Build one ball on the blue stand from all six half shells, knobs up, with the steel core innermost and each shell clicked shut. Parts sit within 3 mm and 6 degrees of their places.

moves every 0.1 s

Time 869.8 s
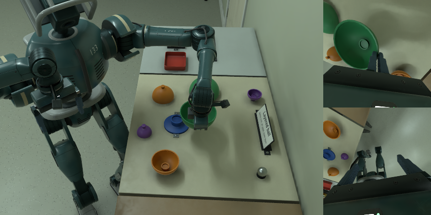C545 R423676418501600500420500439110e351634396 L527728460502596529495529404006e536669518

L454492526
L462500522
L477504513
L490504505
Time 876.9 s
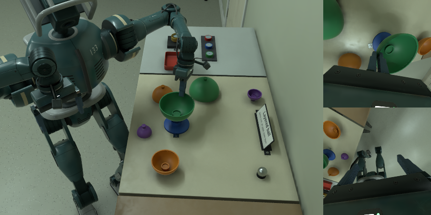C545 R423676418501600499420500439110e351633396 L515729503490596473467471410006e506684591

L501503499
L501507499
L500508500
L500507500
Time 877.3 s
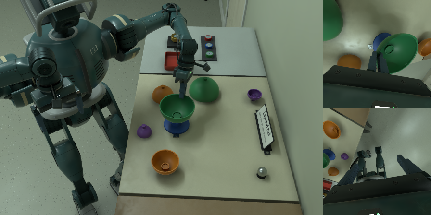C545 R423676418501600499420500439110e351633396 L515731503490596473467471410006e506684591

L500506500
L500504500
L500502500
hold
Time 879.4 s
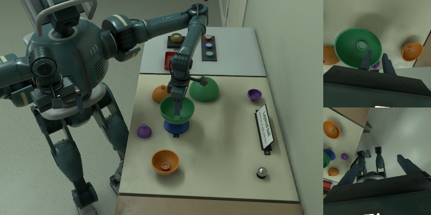C545 R423676418501600499420500439110e351633396 L510724472495600492476491403030e533665552

L488503451509495497500
L488502451509496497500
L488502451509496498500
L489502451510495498500
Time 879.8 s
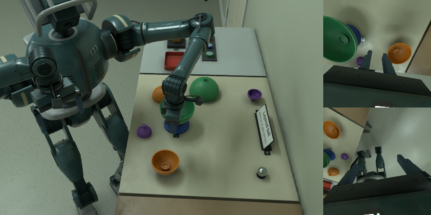C545 R423676418501600499420500439110e351633396 L505725450499600506483506402030e534657519

L489502451509495498500
L488503451508496498500
L488505452508496498500
L489508452508496498500
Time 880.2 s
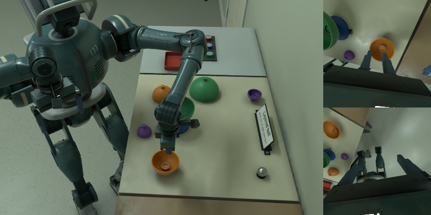C545 R423676418501600499420500439110e351633396 L500727429500598520490520403030e524658491

L490514456508496498500
L491520462506497498500
L494524476504498498500
L498524490502499499500
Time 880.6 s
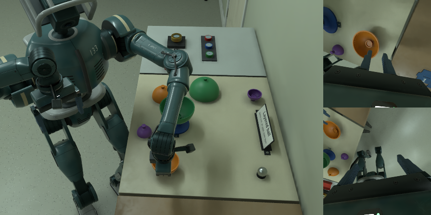C545 R423676418501600499420500439110e351633396 L497736415501596529495529405030e510666472

L501517498
L501509501500500499500
Le500498501
L500502501
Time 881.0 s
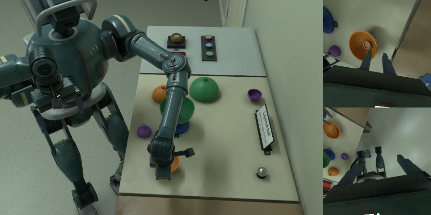C545 R423676418501600499420500439110e351634396 L497739416502595530495530405030e509669471

hold
hold
hold
hold
L500505503
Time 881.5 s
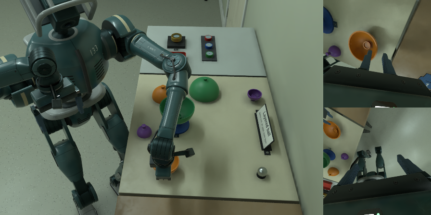C545 R423676418501600499420500439110e351634396 L497740416502595530495530405030e509668471

L499511506500500500492
L500514506
L500512504
L500508503
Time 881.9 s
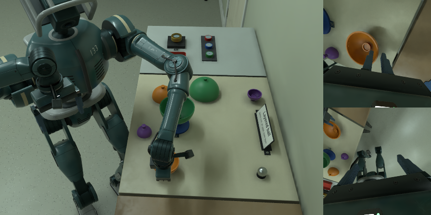C545 R423676418501600499420500439110e351634396 L497745418502595530495530405022e511670472

hold
hold
L500499500500500500478
hold
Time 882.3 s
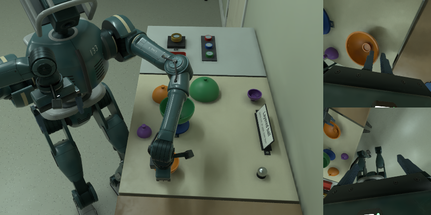C545 R423676418501600499420500439110e351634396 L497745418502595530495530405015e511671472

hold
hold
hold
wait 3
L500491500
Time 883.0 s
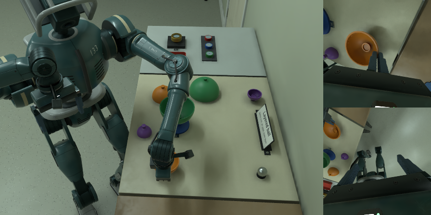C545 R423676418501600499420500439110e351634396 L497745418502595530495530405005e511671472

L500480501
L501468505
L503460510
L504457519
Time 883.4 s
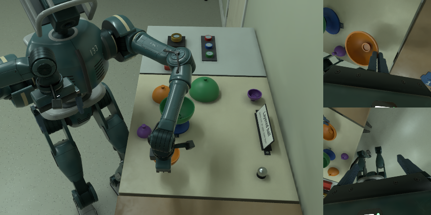C545 R423676418501600499420500439110e351634396 L497733420502596529495529405005e513664476

L506460527e518473527
L508466535e521475534
L510472541501499501500e522481537
L511479545e522485541
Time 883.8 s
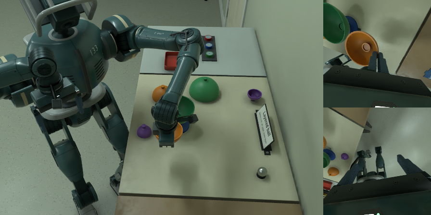C545 R423676418501600500420500439110e351633396 L501718435502596529495529404005e522653490

L511484547
L511489548
L511494549
L512501549
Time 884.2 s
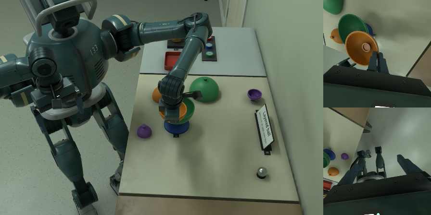C545 R423676418501600500420500439110e351633396 L505712456502596529495529404005e530650509

L512509547
L510520540
L507529531e506513527
L505531518e504511515
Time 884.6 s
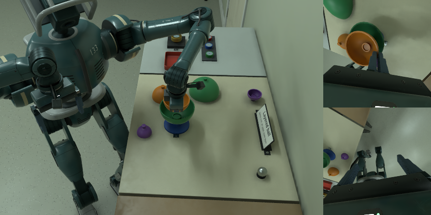C545 R423676419501600499420500439110e351633396 L509720473501596529495529405005e534655526

L503526508
L501517503
L500508501
L500503500
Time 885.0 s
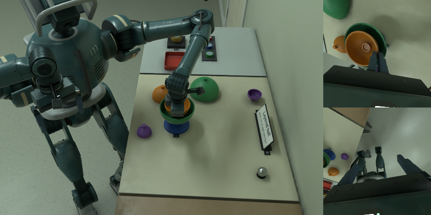C545 R423676418501600499420500439110e351633396 L510728475501596530495530405005e535658527

hold
L500501500
hold
hold
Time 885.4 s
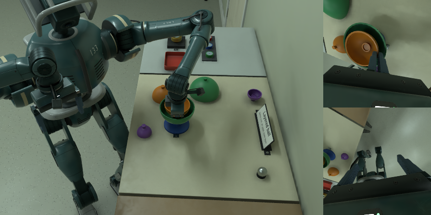C545 R423676418501600499420500439110e351633396 L510729475501596530495530405005e535659527

hold
L500502500
L500506501
L500508501
L500507501
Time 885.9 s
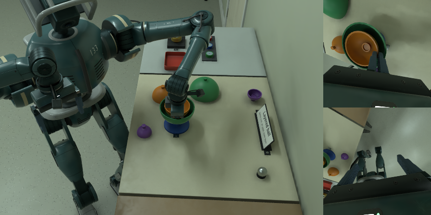C545 R423676418501600499420500439110e351633396 L510731476501596529495530405005e535660527

L500505500
L500504500
hold
hold
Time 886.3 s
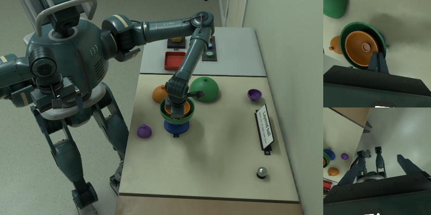C545 R423676418501600499420500439110e351633396 L510732476501595530495530405005e535660527

L500500500500500500510
L500499501500500500506
hold
hold
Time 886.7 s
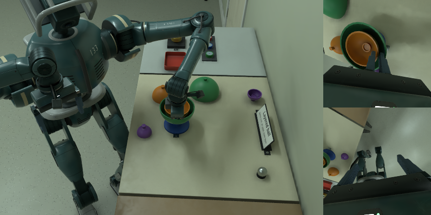C545 R423676418501600499420500439110e351633396 L510732476501595530495530405011e535660527

hold
hold
hold
L500490497
L502480496
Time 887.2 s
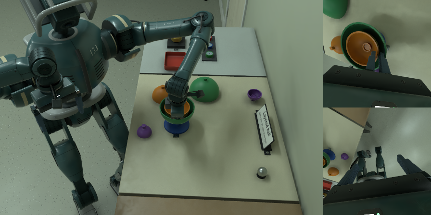C545 R423676418501600499420500439110e351633396 L510731475501596530495530405011e535660527

L511477500499500500500
L523479506498500500540
L536487515497500500540
L545497522497500500540e499508540
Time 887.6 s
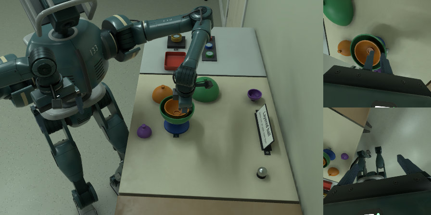C545 R423676418501600499420500439110e351633396 L519722478501596527495527404024e535659536

L547505527496500500540e496509542
L547508527496500500540
L546510527496501500538
L547511527496501500500
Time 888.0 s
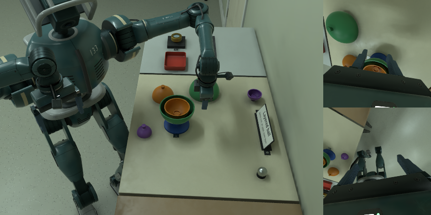C545 R423676418501600499420500439110e351634396 L539725490501598520495520402060e533664553

L547511528495500500500
L546510528495500500500
L546510527496500500500
L546510526496500500500
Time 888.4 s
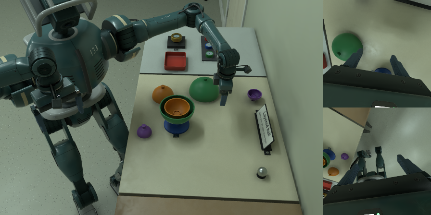C545 R423676418501600499420500439110e351634396 L559730502500599513495513401080e529670563

L546510526495500500500
L546511527495500499500
L546510527496500499500
L545510527496500500500
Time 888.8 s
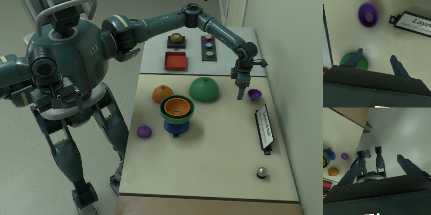C545 R423676418501600499420500439110e351634396 L579734514500600506495506400080e528671565

L545511525496501500500e505496486
L542513524496501499500e508495482
L533515518e508499481
L521517511499500499500
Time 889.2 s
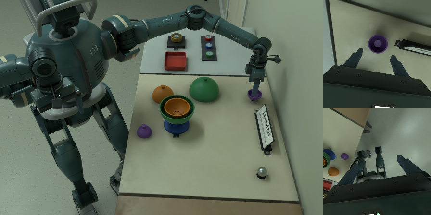C545 R423676418501600499420500439110e351634396 L596740525500600501495501400080e531671558

L510513503
L503508500
L501504499500500500500
hold
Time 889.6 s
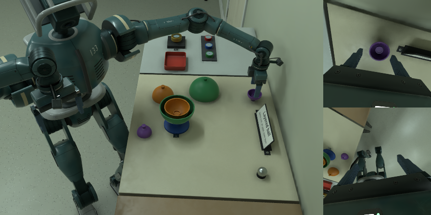C545 R423676418501600499420500439110e351634396 L599744526500600500495500400080e532672555

hold
hold
L500504497
L501509494500500500493
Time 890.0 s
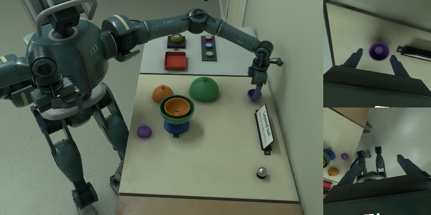C545 R423676418501600499420500439110e351634396 L599745525500600500495500400080e533672555

L502511495
L501510498
L500507500
hold
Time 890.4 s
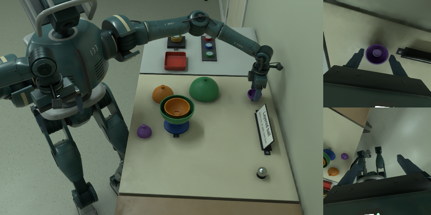C545 R423676418501600499420500439110e351634396 L600749524500600500495500400073e533673552

hold
L500499500500500500485
hold
hold
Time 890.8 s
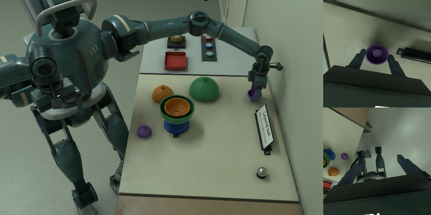C545 R423676418501600499420500439110e351634396 L600749524500600500495500400063e533673552

hold
hold
L500500500500500500494
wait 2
L498491499
L494482498
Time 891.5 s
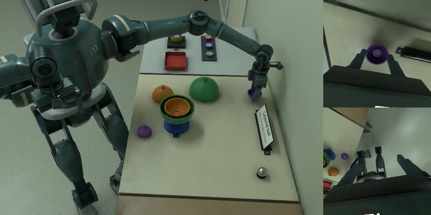C545 R423676418501600499420500439110e351634396 L599747524500600500495500400063e533673553

L481476493
L469475488
L460476485
L456479483
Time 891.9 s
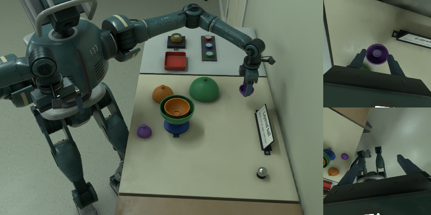C545 R423676418501600499420500439110e351634396 L585736518501600500495500400063e529671564

L454481482
L454482481
L454482481
L453482482
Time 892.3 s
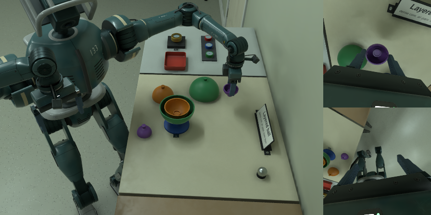C545 R423676418501600499420500439110e351634396 L565728510501600501494501400063e524673572

L453482482499500501500
L453483481
L453483481
L453484481
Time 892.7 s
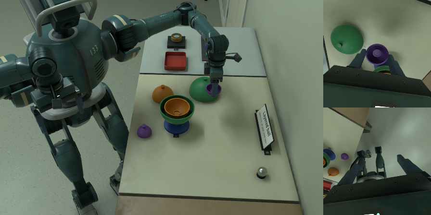C545 R423676418501600499420500439110e351633396 L545720502501600500495500400063e523674574

L452487481
L451489480
L451493480
L452499480e509486481
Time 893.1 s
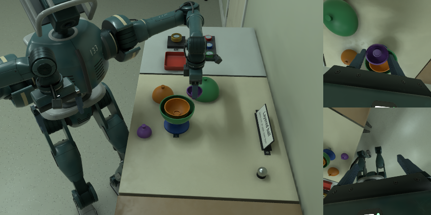C545 R423676418501600499420500439110e351633396 L525716494501600500495500400063e526671569

L455509482e509484480
L461517484e509488478
L474523490
L487524495
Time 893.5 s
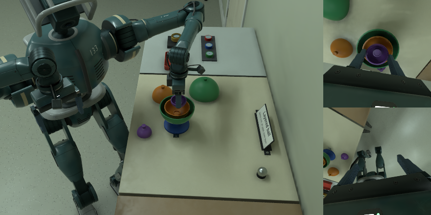C545 R423676418501600499420500439110e351633396 L511724488500600501495501400063e530666560

L495517498
L498509499
hold
L500502500
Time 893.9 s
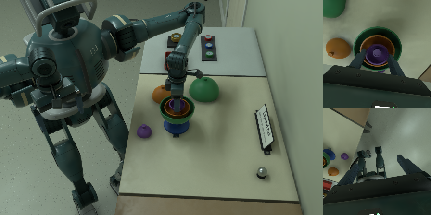C545 R423676418501600499420500439110e351633396 L510728488500600500495500400063e531667559

hold
hold
hold
L500502500
L500505499
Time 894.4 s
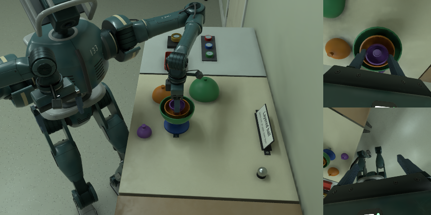C545 R423676418501600499420500439110e351633396 L510729488500600500495500400063e531667559

L500507499
L500507500
L500506500
L500504500
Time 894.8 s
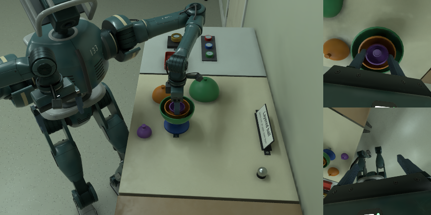C545 R423676418501600499420500439110e351633396 L510731487500600500495500400063e531668559

L500502500
hold
hold
L500501500500500500510
L500501500500500500504
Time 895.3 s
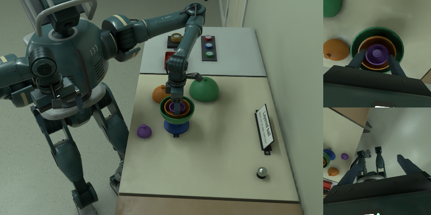C545 R423676418501600499420500439110e351633396 L510732487500600500495500400071e531668559

hold
hold
hold
hold
L500491500
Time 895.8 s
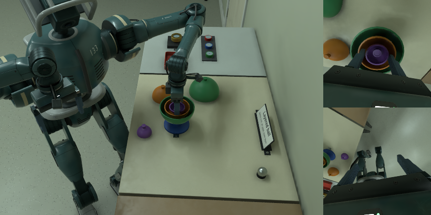C545 R423676418501600499420500439110e351633396 L510731487500600500495500400067e531668559

L500482500
L500479500
L500482500
L500489500
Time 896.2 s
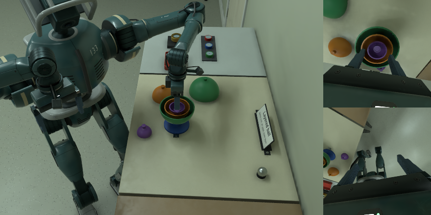C545 R423676418501600499420500439110e351633396 L510723487500600500494500400067e530666560

hold
hold
hold
B501499496
B505497484
